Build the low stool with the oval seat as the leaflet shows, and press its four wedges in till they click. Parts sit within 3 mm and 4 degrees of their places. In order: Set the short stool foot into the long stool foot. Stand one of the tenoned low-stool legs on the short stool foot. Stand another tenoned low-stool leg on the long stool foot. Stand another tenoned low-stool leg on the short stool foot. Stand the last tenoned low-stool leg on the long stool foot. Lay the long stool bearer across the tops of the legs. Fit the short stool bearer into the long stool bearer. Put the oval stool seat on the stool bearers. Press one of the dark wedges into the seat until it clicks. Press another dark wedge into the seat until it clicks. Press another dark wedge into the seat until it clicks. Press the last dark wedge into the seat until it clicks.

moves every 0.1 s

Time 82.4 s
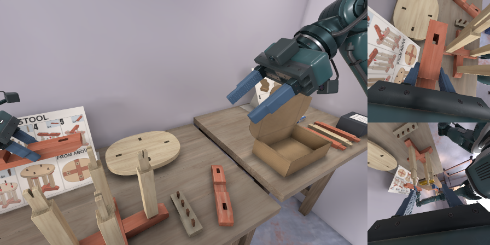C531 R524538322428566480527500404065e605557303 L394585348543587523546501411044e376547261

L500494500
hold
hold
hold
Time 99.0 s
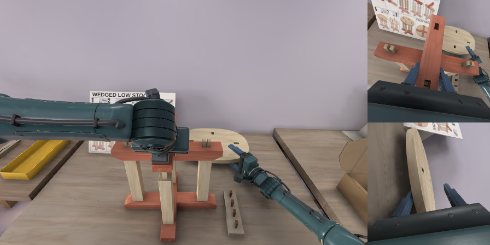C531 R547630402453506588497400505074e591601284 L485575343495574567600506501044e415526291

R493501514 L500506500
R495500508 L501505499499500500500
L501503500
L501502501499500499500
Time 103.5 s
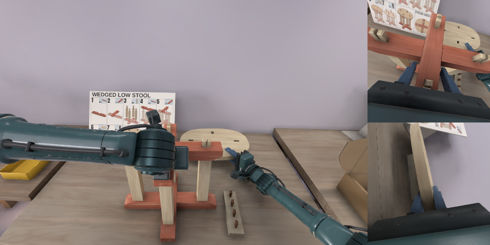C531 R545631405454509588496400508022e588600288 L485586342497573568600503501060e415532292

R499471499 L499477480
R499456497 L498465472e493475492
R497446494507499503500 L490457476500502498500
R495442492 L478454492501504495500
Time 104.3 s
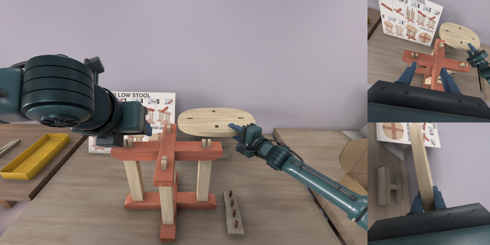C531 R543595399454509588496400508022e606586285 L466556336507571571600494497060e391522275

R486444491e506488503 L441477507505498500500
R483444491505498503500e503489506 L439480503505497502500
R481445492e499491509 L440482499505496504500
R479446493e495493512 L442485496504496505500
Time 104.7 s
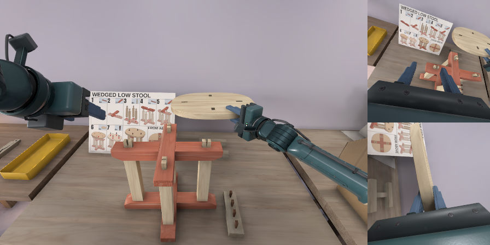C531 R537573395452509587496400508022e610577289 L441547337502566575600497500060e377525257

R477446493e492494515 L450488495503496504500
R475448493e488495517 L465492495502497503500
R474448493e485495519 L479495497501498503500
R474449494505499503500e482495521
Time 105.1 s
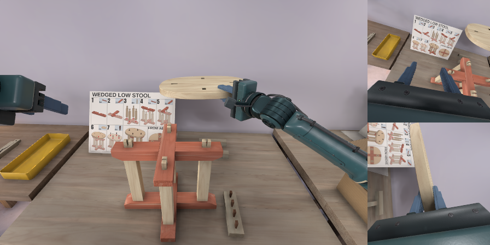C531 R527553392453509588496400508022e606572296 L425544335496563577600501504060e371527246

R473451494e479495522 L498500499
R475454495e479493521
R479461495505499502500e482493517
R485473496e487497511
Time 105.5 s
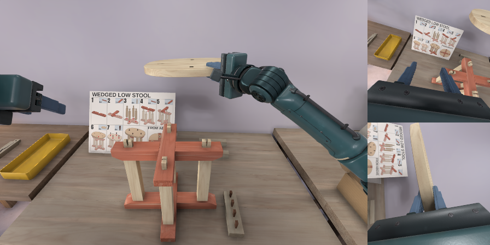C531 R516535390452508587496400507022e598567306 L424544335495564577600502504060e371527246

R492483497e491500506
R498491499
R500494499
hold
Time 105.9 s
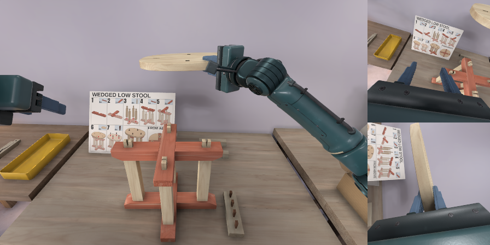C531 R514532390451507587496400506022e596566307 L424544335495564577600502504060e371527246

hold
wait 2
R500495499
hold
R500495499
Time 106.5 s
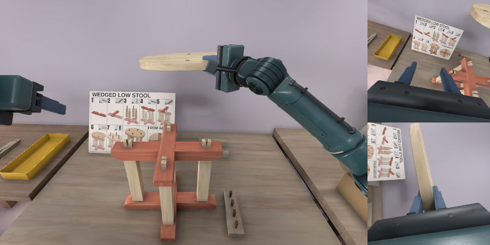C531 R514532390451507587496400506022e596566308 L424544335495564577600502504060e371527246

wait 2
B499499500
B497495500
R501496499 B494490500
B490484499
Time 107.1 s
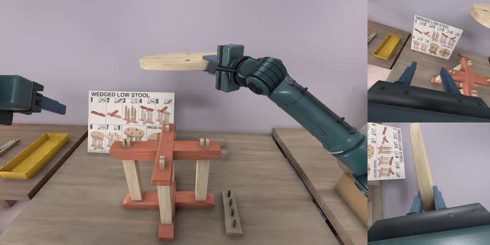C531 R514532390451507587496400506022e596566307 L424544335495564577600502504060e371527246

B486479499
R501496498504500503500 B483475500
B481471500
R500496499504500503500 B479468500
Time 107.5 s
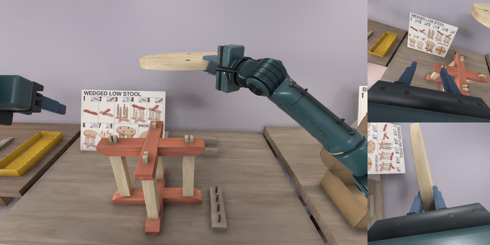C531 R514532389451507587496400505022e596567307 L424544335495564577600502504060e371527246

B477466499
R501496499504500502500 B476464499
B476463500
R500496499 B476463500
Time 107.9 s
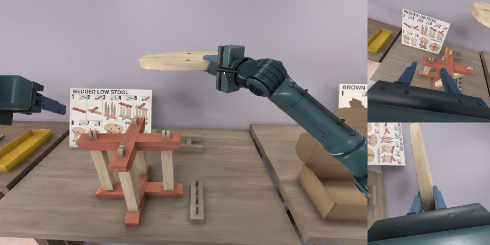C531 R514532390451506587497400505022e596567307 L424544335495564577600502504060e371527246

B476464499
B478466499
B480469500
B482473500
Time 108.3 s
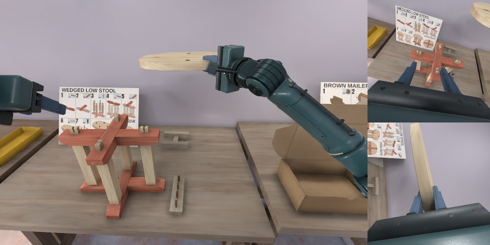C531 R514532390451506587497400505022e595567307 L424543335495564577600502504060e371527246

B484476500
B487480500
B491486500
B494491500
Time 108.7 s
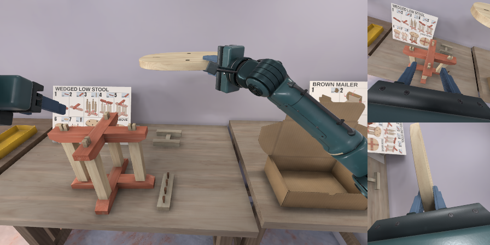C531 R514532390451506587497400505022e595567307 L424544335495564577600502504060e371527246

R499496500504500502500
hold
hold
R500497499
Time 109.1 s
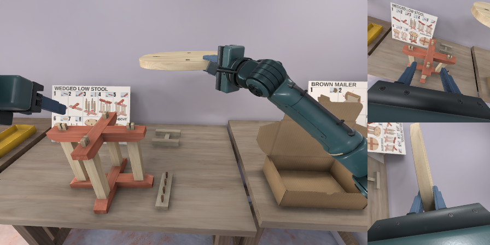C531 R514532390451505587497400504022e596567307 L424544335495564577600502504060e371527246

hold
hold
hold
hold
R493499496
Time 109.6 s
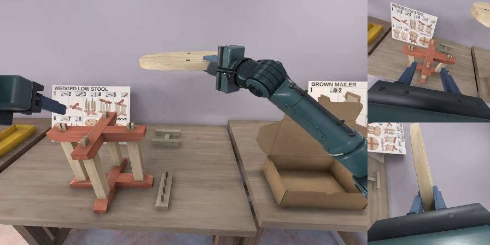C531 R514532390451505587497400504022e596567307 L424544335495564577600502504060e371527246

R484501493503500501500
R470504489502498500500
R461504486502498500500
R456506482502498500500
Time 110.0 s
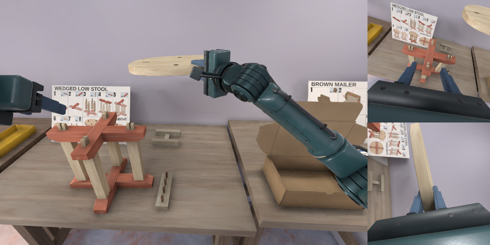C531 R503535386451508587494400506022e588570311 L424544335495564577600502504060e371527246

R454507480502497500500
R454509479
R454510479504497502500
R455513478
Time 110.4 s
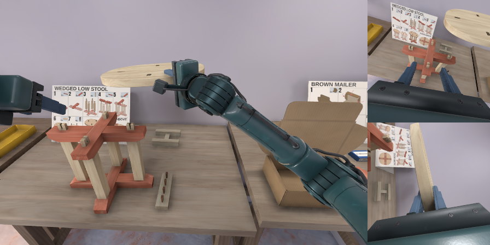C531 R483540377449509586493400506022e574574315 L424544335495564577600502504060e371527246

R455514478503498501500e466509503
R456515477503498502500e466509501
R457514477504497503500e466513497
R458517476505497504500e466518492
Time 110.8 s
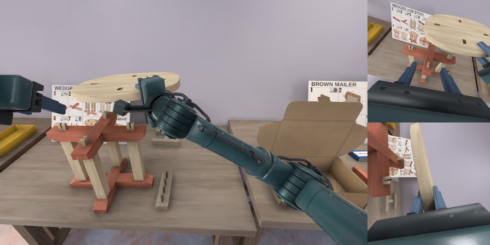C531 R464547367447508585493400505022e559579315 L424544335495564577600502504060e371527246

R461517476e465517490
R461519475505499504500
R462519476505499505500
R467523479505498505500
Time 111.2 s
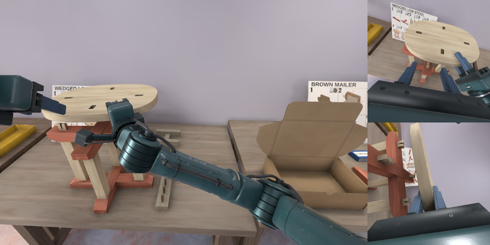C531 R448557357447503584497400502022e545587310 L424544335495564577600502504060e371527246

R475525482504498504500
R488521490504500503500e493510491
R497514496e498505495
R501506500e500503497
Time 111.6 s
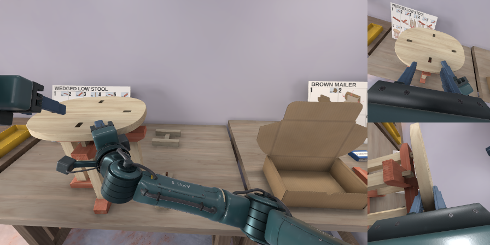C531 R441567352446501584499400500022e541592305 L424544335495564577600502504060e371527246

Re499502498
hold
hold
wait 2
R501495500
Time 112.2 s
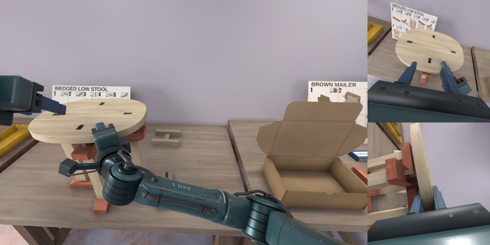C531 R441568353446501584499400501022e541592305 L424544335495564577600502504060e371527246

hold
hold
hold
R501503499503501503500
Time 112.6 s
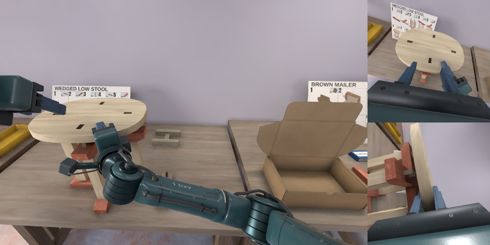C531 R441568353446501584499400500022e542592305 L424544335495564577600502504060e371527246

R501510498504501504500
R501514498
R500512499503500502500
R501511500
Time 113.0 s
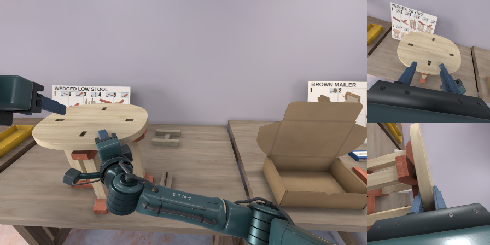C531 R441574352447500585500400500022e542596303 L424544335495564577600502504060e371527246

R500509499
R501504499
hold
hold
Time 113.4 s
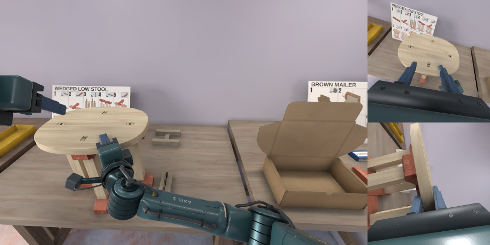C531 R441577352446499584500400499022e543597302 L424544335495564577600502504060e371527246

R500498500500501500514 L500500499500500500464
hold
hold
hold
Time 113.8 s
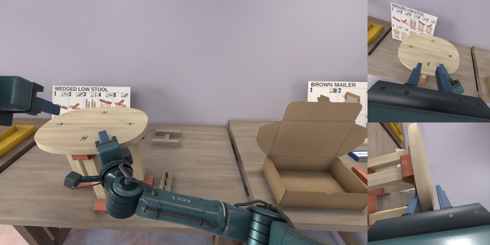C531 R441576352447500585500400500036e542597302 L424544335495564577600502504031e371527246

L500500501
hold
R502501499
R506501492
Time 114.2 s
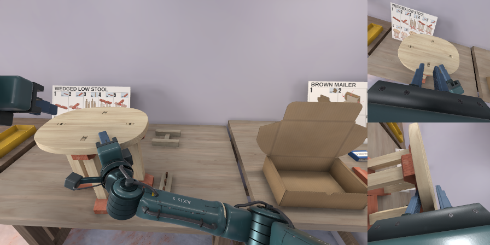C531 R441576352447499585500400499036e543597302 L424544335495564577600502504024e371527246

R511501482
R519500470500500499500
R526497463500499497500 L502500498
R534489467502497487500 L508502490499497499500
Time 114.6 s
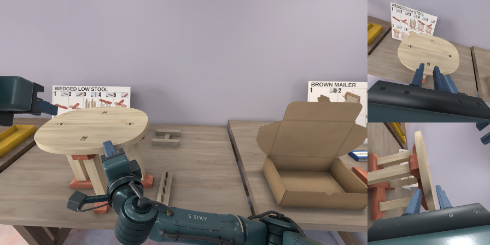C531 R451576339446502584496400499036e549601299 L425544335495564577600502505024e371527246

R539480476504495476500e532480521 L517506481497493497500
R541472493505493468500e534461533 L529513470495488495500
R541468508505492464500e535447536 L538520462492484493500
R544469517505493467500e540445529 L543529464490479491500
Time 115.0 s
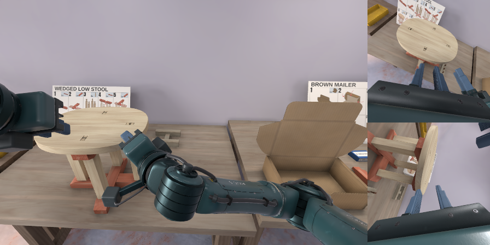C531 R468564338443521579452413489036e564587310 L438550321487570570597494524024e375523253

R548472520505494472500e547448517 L546539471489476490500
R551475521503495477500e551453506 L545548482488474489500
R553477522502495480500e553459495 L543552491487473488500
R553480522502496482500 L539556499487472488500
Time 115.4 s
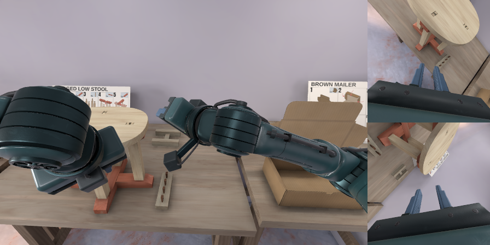C531 R490554347447536577427434480036e585566314 L457570315476583550579486560024e393521276

R553481522503496484500 L537557505488473488500
R552482521502497485500 L534558511488474488500
R548483520502497486500 L532557517489475489500
R537487516501498490500 L527556524490476489500
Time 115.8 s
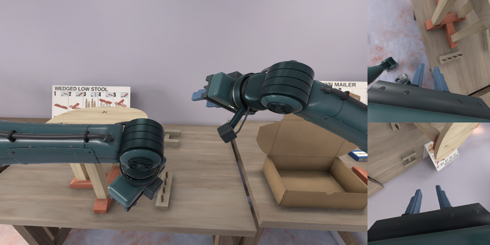C531 R511546356452544576416452474036e604555305 L471595321475593526548488587024e410535291

R525492511501499494500 L523556530490478489500
R512496505500499496500 L518553536491480490500
L513551541493481491500
R500500500500500500500 L508547545494484492500
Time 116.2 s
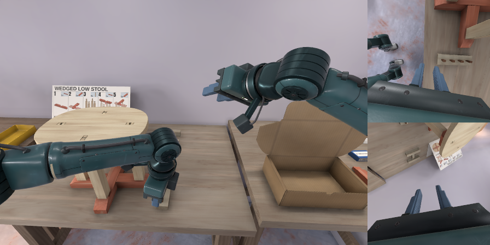C531 R516545358453546575414456473036e608552301 L478618336483598507519496598024e421551295

L503543546495487493500e531525504
L501532538497491495500e529516503
L499520527499494497500
L499509514500497498500
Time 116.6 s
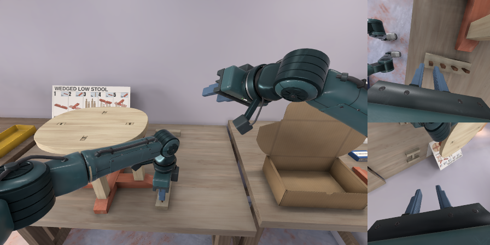C531 R516545358453546575414456473036e608552301 L478631349488599500506501600024e434560296

L498502506
L499500502
hold
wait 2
R500501500
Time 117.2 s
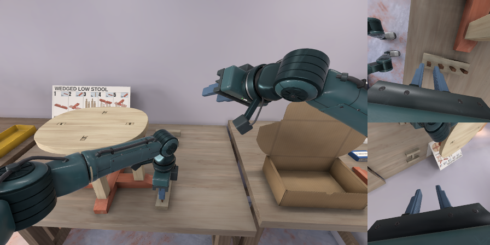C531 R516545358453546575414456473036e608552301 L478631350488599501506500600024e435560296

R499503501 L499499501
hold
hold
hold
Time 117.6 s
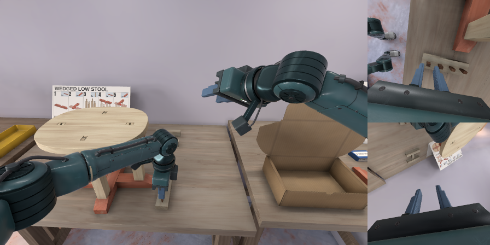C531 R516546358453546575414456473036e608553301 L478631350488599501506500600024e434560296

L499508500
L498516499
L498518499
L499515500
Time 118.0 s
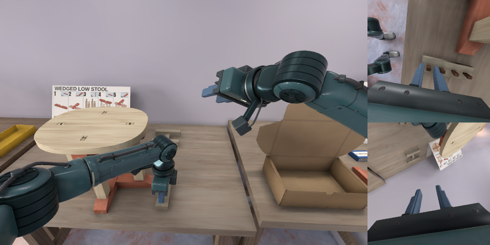C531 R516546358453546575414456473036e608553301 L477636350488599500506500600024e435563296

L500509500
hold
hold
L500500500500500500476
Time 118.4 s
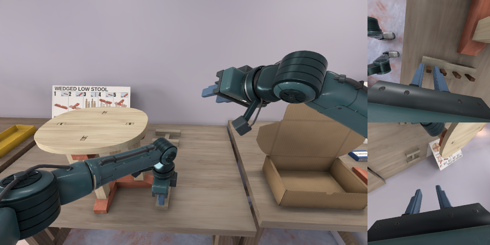C531 R516546358453546575414456473036e608553301 L477638350488599501506500600023e436564295

hold
hold
hold
L500498500
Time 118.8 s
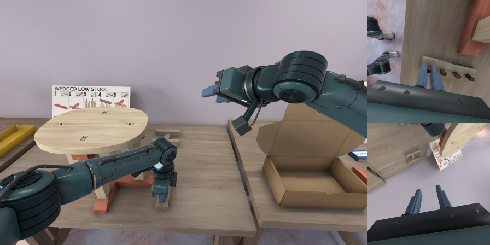C531 R516546358453546575414456473036e608553301 L477638350488599500506500600010e436564295

L500489500
L500478498
L501465486500503500500
L503456473500506500500e473476501
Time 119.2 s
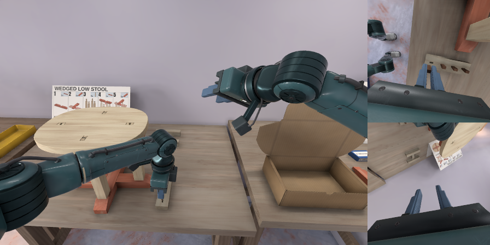C531 R516546358453546575415456473036e608553301 L478627346489599502509499600010e431560296

L504455462500508500500e471473499
L504457456499509500500e474478497
L504458453499510500500e477479496
L503458453499511500500
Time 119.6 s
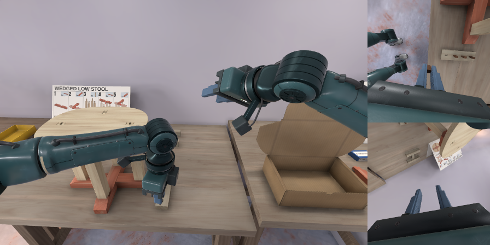C531 R516546358453546575414456473036e608552301 L480608328489599504522499597010e419549295

R500500500 L498456457499515501500
L492452461499519501500
L484450468499522500500
L478448477499525500500
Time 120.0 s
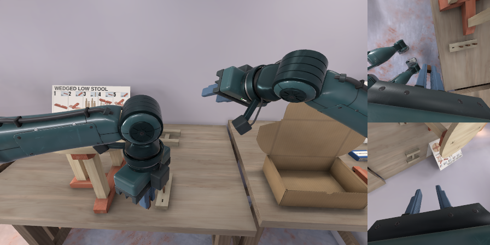C531 R516545358453546575415456473036e608553301 L476587313491599506549499587010e410540291

L472448487499528501500e473465482
L466448494499531501500e471463477
L462451503499532500500e470465472
L460455512499531500500e473475473
